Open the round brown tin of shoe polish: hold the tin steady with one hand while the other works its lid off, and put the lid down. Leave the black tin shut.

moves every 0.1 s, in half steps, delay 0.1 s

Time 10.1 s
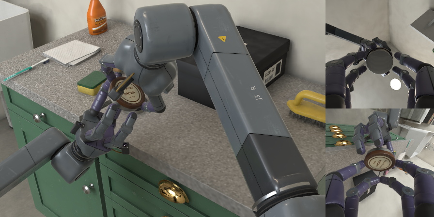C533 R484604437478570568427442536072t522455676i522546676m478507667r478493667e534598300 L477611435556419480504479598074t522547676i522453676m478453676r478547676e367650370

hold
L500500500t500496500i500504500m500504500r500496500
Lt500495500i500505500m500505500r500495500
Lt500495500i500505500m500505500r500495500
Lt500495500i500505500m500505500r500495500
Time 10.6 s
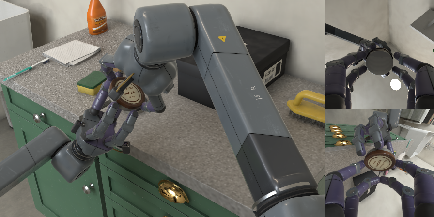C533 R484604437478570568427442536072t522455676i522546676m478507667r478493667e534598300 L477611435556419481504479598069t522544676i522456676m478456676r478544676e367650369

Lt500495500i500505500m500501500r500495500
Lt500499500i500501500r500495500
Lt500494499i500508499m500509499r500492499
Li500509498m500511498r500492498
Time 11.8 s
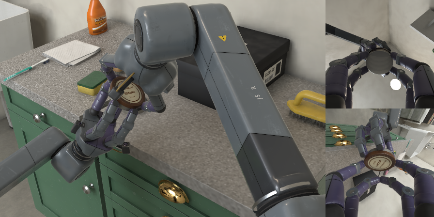C533 R484604437478570568427442536075t522454676i522548676m478508667r478492667e534598300 L477611435556419481504479598054t522536676i522463676m478462676r478536676e367650369

Rt500498500i500502500m500502500r500498500 Li500517496m500516496r500484496
Rt500497500i500502500m500503500r500497500 Lt500489497i500518496m500517496r500482496
Rt500497500i500503500m500504501r500496501 Lt500488497i500519495m500519496r500481495
Rt500488500i500512500m500526506r500474506 Lt499487497i500521495m500520496r500480495
Rt500486500i500514500m500539508r500460508 Lt499486497i500522495m500521495r500478495
Rt500492500i500509500m500537506r500463506 Lt499486496i500523494m500522494r500477494
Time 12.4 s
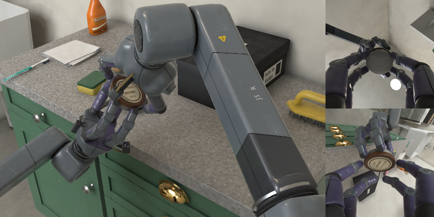C533 R484604437478570568427442536091t522445676i522556676m478522671r478478671e534598300 L477611435556419481504479598053t522535675i522463676m478463676r478536676e367650369

Rt500501500i500501500m500524503r500476503 Lt500485496i500525493m500524494r500476493
Rt500505500i500496500m500512501r500489501 Lt500484496i500526493m500525493r500475493
Ri500494500 Lt500483495i500527492m500526492r500473492
Rr500497500 Lt499482495i500528492m500527492r500472492
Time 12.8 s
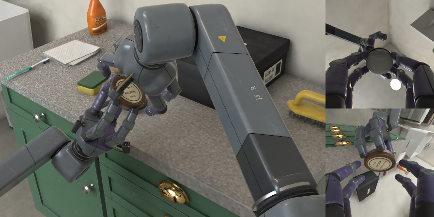C533 R484604437478570568427442536097t522443676i522559676m478554676r478447676e534598300 L477611435556419481504479598053t523535675i522463676m478463676r478536676e367650369

R500500498498496500500t500501500 Li500529491m500529492r500471491
R500498498496490500500m500501500 Lt499481494i500531490m500530491r500470490
R500498498494480499500 Lt500480494i500532490m500531490r500469490
R500498498490472499500 Lt500479493i500533489m500532489r500467489
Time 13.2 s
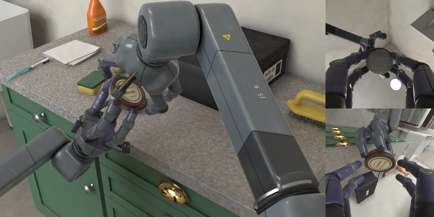C533 R483604437474571565425442533092t522444676i522556676m478555676r478445676e534598301 L477611435556419481504479598052t522535675i522463676m478463676r478536676e367650369

R500498496488468501500 Lt499478493i500534488m500533489r500466488
R500500496490468501500 Li500535488m500535488r500465488
R498502496490466499500 Lt499477493i500537487m500536488r500464487
R498502496488466499500 Lt499476492i500538486m500537487r500463486
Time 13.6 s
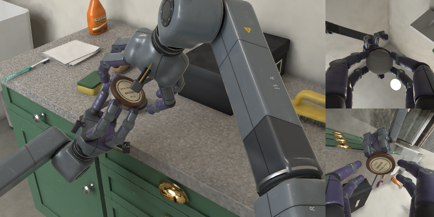C533 R483604435460576551419445518092t522444676i522556676m478555676r478445676e533597306 L477611435556419481504479598052t523534675i522463676m478463676r478536676e367650369

R494502497488468501500 Li500539486m500538486r500462486
R492506497488468501500t500504500i500496500m500496500r500504500 Lt499475491i500540485m500539485r500460485
R492506499490468499500t500505500i500495500r500505500 Lt499474491i500541484m500540485r500459484
R494504501490470499500t500501500i500499500m500499500r500501500 Lt499473491i500542484m500542484r500458484
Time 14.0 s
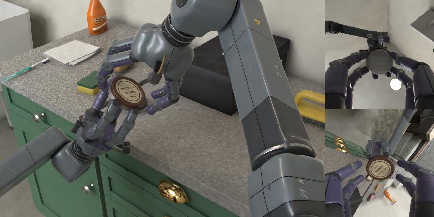C533 R481605434448579532417445502089t522446676i522554676m478554676r478446676e530594315 L477611435556419481504479598052t523534675i522463676m478463676r478536676e367650369

R496502500492478499500t500508499i500489499m500489499r500512499 Li500543483r500458483
R498502500494486499500t500502500i500498500m500498500r500501500 Lt499472490i501544482m501543483r501456482
Rt500508499i500488499m500489499r500512499
Rt500498500i500503500m500504500r500496500
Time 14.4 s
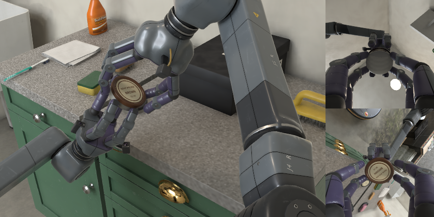C533 R480606434445581520417445492077t522451676i522548676m478547676r478453676e528591322 L477611435556419481504479598051t523534675i522463676m478463676r478536676e367650369

hold
Rt500504501i500495501m500495501r500505501
Rt500505500i500495500m500495500r500505500
Rt500505500i500495500r500505500
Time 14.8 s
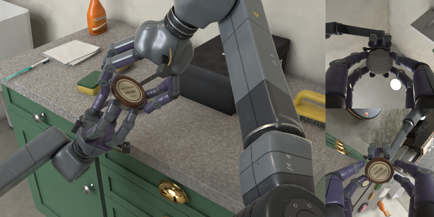C533 R480606434445581520417445492072t522454676i522545676m478546676r478454676e528591322 L477611435556419481504479598051t523534675i522463676m478463676r478536676e367650369

Rt500505500i500495500m500495500r500501500
Rt500500501i500495500m500499500
Rt500499500
R500500500t500507499i500492499m500491499r500509499
Rt500520496i500476494m500474494r500527494
Rt500531491i500460486m500459486r500542486
Rt500532490i500456483m500455483r500545484
Ri500456484m500456484
Rr500543485
hold
Rt499529491
hold
R502496500
R504494498
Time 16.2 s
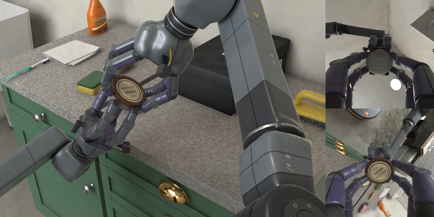C533 R480606434445581520417445492060t523460675i522539675m478540675r478460675e527591322 L477611435556419481504479598051t523534675i522463676m478463676r478536676e367650369

R508490497
R510486497
R512484497
R512482497 L496506502500500500500
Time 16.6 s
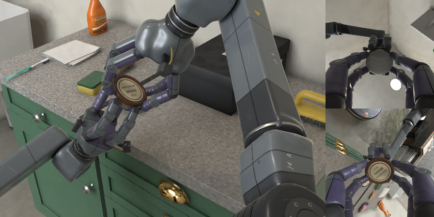C533 R481605433445581520417445492060t523460675i522539675m478540675r478460675e528590322 L478610435556419480504479598051t523534675i522463676m478463676r478536676e368650369

R514482496 L494508503
R513480494
R515478494
R518476496
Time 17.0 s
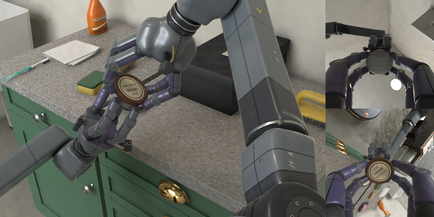C533 R482604433445581520417445492060t523460675i522539676m478540675r478460675e528590322 L478609434555419480504479598051t523534675i522463676m478463676r478536676e368650370

R518474496
R520474496
R514480496 Li500543483r500459483
R504492498
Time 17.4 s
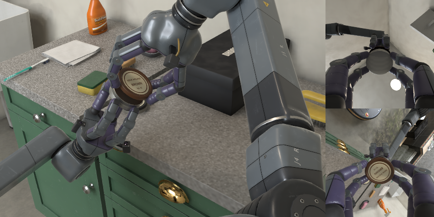C533 R484600432445581520417445492059t523460675i522539676m478540675r478460675e529588322 L477611435556419481504479598050t523534675i522464675m478464675r478534676e367650369

R504492498500498500500
R504494498
R504494498
hold
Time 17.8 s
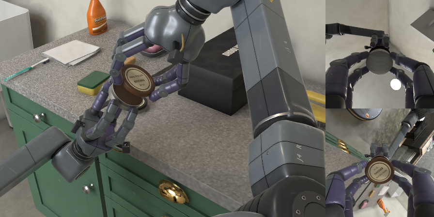C533 R485598432445581520417445491059t523460675i522539676m478540675r478460675e529587322 L477611435556419480504479598050t523534675i522464675m478464675r478534676e367650370

hold
hold
R512500503498504498500
R531498504495508493500
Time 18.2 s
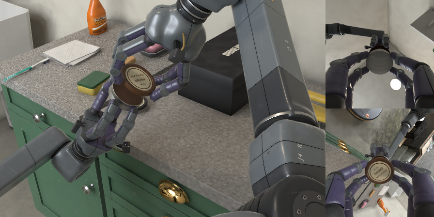C533 R486598432445581519417445492059t523460675i522539676m478540675r478460675e529587322 L477611435556419480504479598050t523534675i522464675m478464675r478534676e367650370

R555496505492510487500
R573498505490514483500
R579510506488518481500
R573526507487518479500
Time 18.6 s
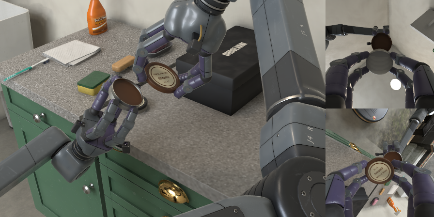C533 R500598433455588519411454504059t523460675i522539676m478540675r478460675e530581323 L477611435556419480504479598050t523534675i522464675m478464675r478534676e367650370

R559552507487516479500
R547570506488516481500
R543582507490516483500
R541584505490514483500
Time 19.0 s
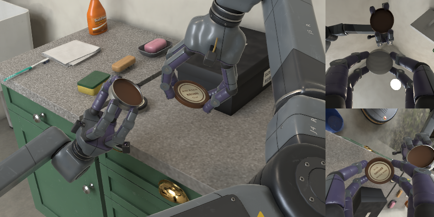C533 R513611435470594514407468519059t523460675i522539676m478540675r478460675e531578323 L477611435556419480504479598050t523534675i522464675m478464675r478534676e367650370

R541586505490514481500
R541584505490514481500
R539584507490516483500
R539584507490516483500
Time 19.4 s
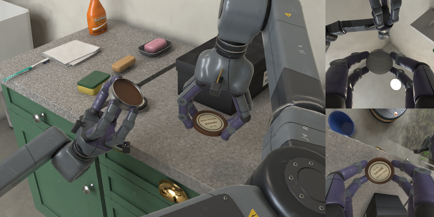C533 R523631436484598508407482531059t523460675i522539676m478540675r478460675e529580325 L477611435556419480504479598050t523534675i522464675m478464675r478534676e367650370

R541584505490514481500
R537580506492514483500
R529568505494510487500
R519554504495506491500
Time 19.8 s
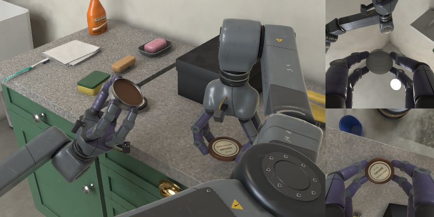C533 R532649437497600502410496542059t523460675i522539676m478540675r478460675e526583329 L477611435556419481504479598050t523534675i522464675m478464675r478534676e367650370

R510538501497504494500
R502526500
R500516500
R500510500502500500500
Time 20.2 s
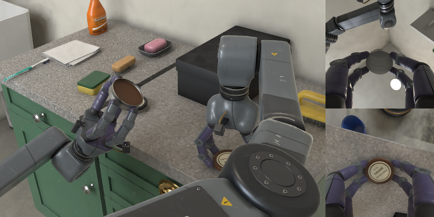C533 R534657437500600500410500544059t523460675i522539676m478540675r478460675e523585332 L477611435556419480504479598050t523534675i522464675m478464675r478534676e367650370

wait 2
Rt499522494i500466490m500466490r500533490
Rt500508499i500488498m500488498r500512498
Rt500499500i500501500m500501500r500499500
Rt500498500i500502500m500502500r500498500
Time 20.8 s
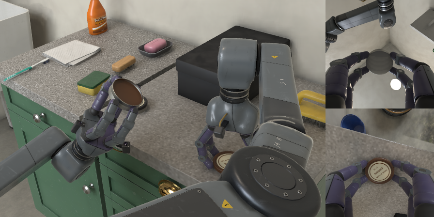C533 R534658437500600500410500544061t523459675i522540676m478541675r478459675e523585331 L477611435556419480504479598050t523534675i522464675m478464675r478534676e367650370

Rt500497500i500503500m500503500r500498500
Rt500497500i500504500m500503500r500497500
Rt499491500i500510500m500508500r500492500
Ri500511500r500491500
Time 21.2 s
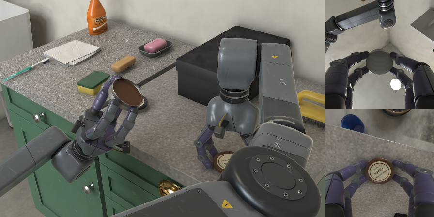C533 R534658437500600500410500544068t523455675i522543676m478545675r478455675e523585331 L477611435556419480504479598050t523534675i522464675m478464675r478534676e367650370

Rt499495500i500511500m500505500r500494500
hold
R500498500i500505500m500501500
R500486500
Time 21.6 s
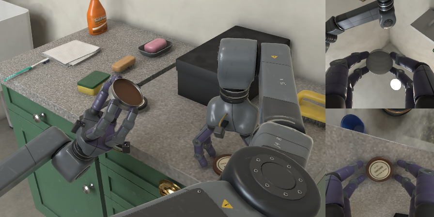C533 R534658437500600500410500544086t522449675i522554676m478550676r478449675e523585332 L477611435556419480504479598050t523534675i522464675m478464675r478534676e367650370

R498468498t500497500i500500501m500503500r500498500
R488444497506502503500i500498500
R477428497513504506500
R467420492521506509500e532504450
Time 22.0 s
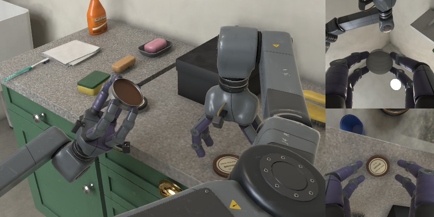C533 R532649437499600504411497545089t522447675i522555676m478553676r478447675e525583329 L477611435556419480504479598050t523534675i522464675m478464675r478534676e367650370

R455418491528506513500i500499500
R450420490530506512500
R448420490530506514500
R447422492530506516500
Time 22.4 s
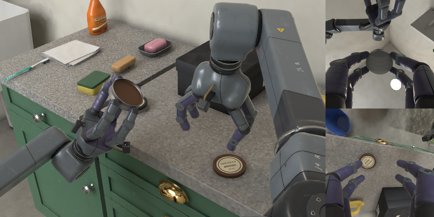C533 R522631436492596525414480547088t522446675i522554676m478553675r478447675e533585317 L477611435556419480504479598050t523534675i522464675m478464675r478534676e367649370

R449422492530506514500
R449420492530508514500
R449420492530508514500
R447422492530506514500
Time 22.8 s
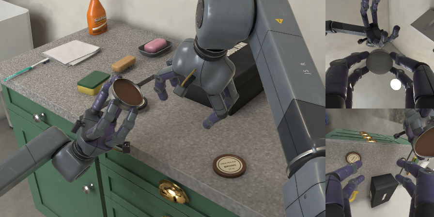C533 R510612435484586548420460545088t522446675i522554676m478553675r478447675e537587305 L477611435556419480504479598050t523534675i522464675m478464675r478534676e367649370

R447426492530506514500t500502500i500498500m500498500r500502500
R443446495526504513500i500499500m500499500r500501500
R437470500519502510500
R434502506513502506500
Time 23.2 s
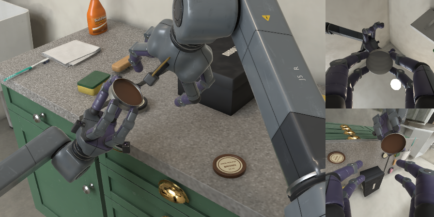C533 R497598434479573565426444539086t522448675i522553676m478552675r478448675e538589297 L477611435556419480504479598050t523534675i522464675m478464675r478534676e367649370

R433526510i500499500
R447534509
R465526506
R482520502 Lt499471489m500543483
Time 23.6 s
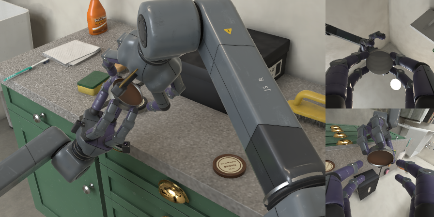C533 R485603436478570568428442537085t522448675i522552676m478552675r478448675e536593298 L477611435556419480504479598050t523534675i522464675m478464675r478534676e367649370

R492512501
hold
hold
Rt500505500i500496500m500495500r500505500
Rt500506501i500494501m500494501r500506501
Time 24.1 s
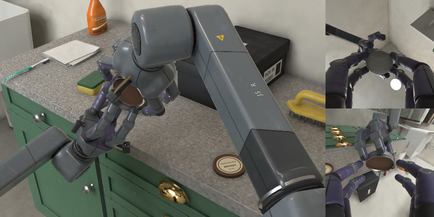C533 R483605436478570568428441537085t522448675i522552676m478552675r478448675e536594299 L477611435556419480504479598050t523534675i522464675m478464675r478534676e367649370

Rt500508500i500488500m500488500r500512500
Rt500502500i500497500m500497500r500503500
Rt500505500i500495500m500495500r500505500
Rt500509499i500486498m500488498r500512498
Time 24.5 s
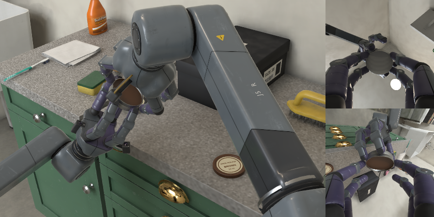C533 R483605436478570568428441537070t522455676i522545676m478543676r478457676e536594299 L477611435556419480504479598050t523534675i522464675m478464675r478534676e367649370

Rt500521496i500469493m500470493r500530493
Rt500529492i500456486m500460487r500540487
Ri500458486m500471489r500529489
Rt500529491i500456485m500484494r500516494
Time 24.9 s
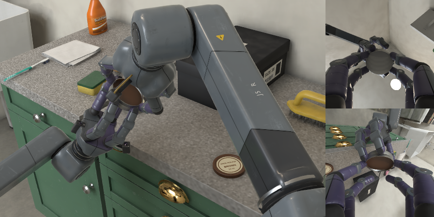C533 R483605436478570568428441537065t522458676i522543676m478518670r478482670e536594299 L477611435556419480504479598050t523534675i522464675m478464675r478534676e367649370

Rm500496500r500504500
Rt500529492
Rm500496499
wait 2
Lt500485496i500523494m500523494r500478494
Lt500501500i500501500m500501500r500499500
Lt500501500i500499500m500499500r500501500
Lt500502500i500498500m500498500r500502500
Lt500503500i500497500m500497500r500503500
Lt500508500i500493500m500493500r500509500
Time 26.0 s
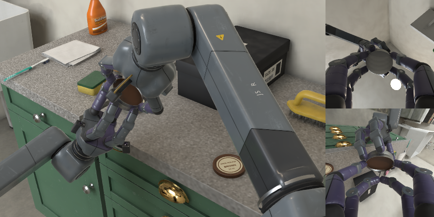C533 R483605436478570568428441537065t523459675i522543676m478508667r478492667e536594299 L477611435556419480504479598055t523536675i522461676m478461676r478537676e367649370

Lt499510501i500492500m500492500r500510500
Lt499507501i500494500m500495500r500507500
Li500498500m500499500
hold
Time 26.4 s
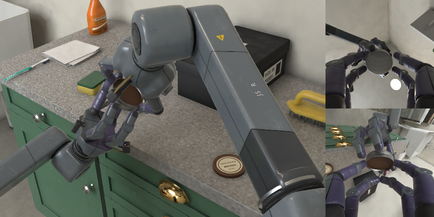C533 R483605436478570568428441537065t523459675i522543676m478508667r478492667e536594299 L477611435556419480504479598073t522546676i522454676m478454676r478546676e367649370

R502496500 L498502500t500504500i500496500m500497500r500504500
R508488497 L494506501
R521482504500500496500 L488514503i500497500
R534484518497498490500 L480522504
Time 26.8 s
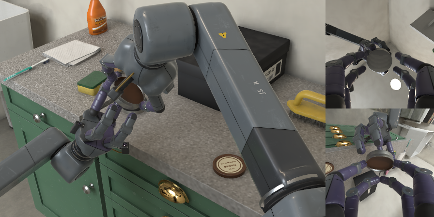C533 R484603436478570568427442537065t523459675i522543676m478508667r478492667e536594299 L476612435556419480504479598079t522549676i522451676m478452676r478549676e367649370

R547494537494496485500 L469528508
R557510557493496477500 L457532511
R560530563493496473500 L449532512
R553550558493496473500 L445532511
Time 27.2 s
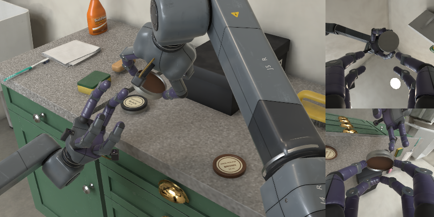C533 R496604446487575564419454537065t523459675i522543676m478508667r478492667e535589306 L468618437556419481504479598080t522550676i522451676m478451676r478549676e364649369

R546568547493496473500 L447532509
R541582537495496474500 L449528508
R538592532495496474500 L457524507
R536596530495496474500 L470518506
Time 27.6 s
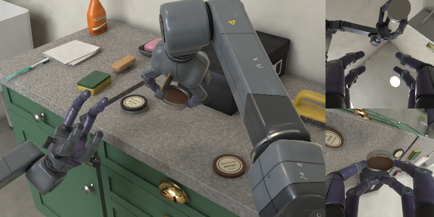C533 R507620456500580560410473535064t523459675i522543676m478508667r478492667e532588315 L456625439556419481504479598080t522550676i522451676m478451676r478549676e358649369

R536596532495496474500 L484508504
R536596530493496475500 L494502501
R531586526493498479500
R525574521496498482500
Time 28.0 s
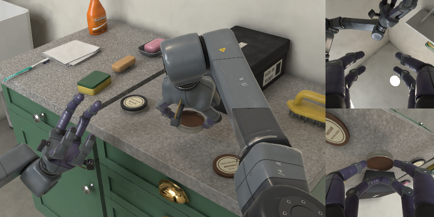C533 R515641463513582555406492533064t523459675i522543676m478508667r478492667e528591321 L453627440556419481504479598080t522550676i522451676m478451676r478549676e357649369

R516558512499498488500
R507542505
R500528500
R500516498500500498500
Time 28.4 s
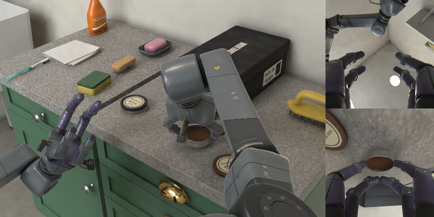C533 R519653466518582554405499532064t523459675i522543676m478508667r478492667e525594325 L453627440556419480504479598080t522550676i522451676m478451676r478549676e357649369

R500508500
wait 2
Rt499522494i501466490m500497498 L500500500
Rt500508498i500488498m500499499r500501499
Rt500499500i500501500m500501500r500499500
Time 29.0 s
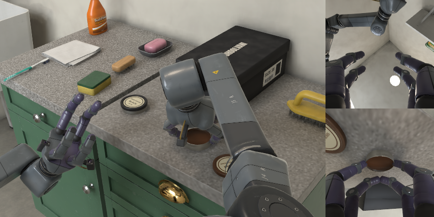C533 R519655466518582554405500532065t522458675i522543676m478508667r478492667e524594325 L453627440556419480504479598080t522550676i522451676m478451676r478549676e357649369

Rt501498500i500502500m500502500r500498500
Rt500497500i500503500m500503500r500497500
Rt500497500i500504500m500504501r500496501
Rt500488500i500512500m500526506r500474506
Rt500488501i500512500m500536508r500464508
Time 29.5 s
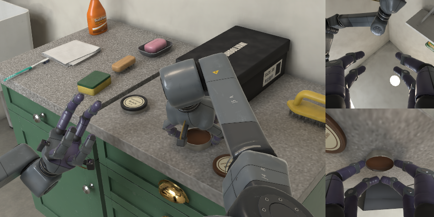C533 R519655466518582554405500532074t523454675i522547676m478512668r478488668e524594325 L453627440556419480504479598080t522550676i522451676m478451676r478549676e357649369

Rt500493500i500507500m500534506r500466506
Rt500501501m500521503r500478503
Rt499504500i500497500m500510501
Ri500496500m500505500r500495500
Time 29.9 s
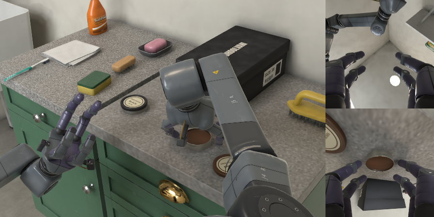C533 R519655466518582554405500532091t523446676i522556676m478549676r478451676e524594325 L453627440556419480504479598080t522550676i522451676m478451676r478549676e357649369

R500498498t500497500i500501500m500507500r500493500
R498492496
R497480494t500496500m500505500
R497460488e515482490
